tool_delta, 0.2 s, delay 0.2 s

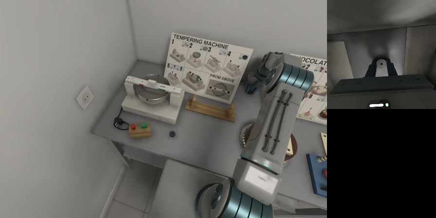R 522 703 608, 0 100 0, 95 0 -30, 27. Base. Camera 719, 0 83 56, 100 0 0

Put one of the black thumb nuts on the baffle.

R489495466500500500490 B500500500
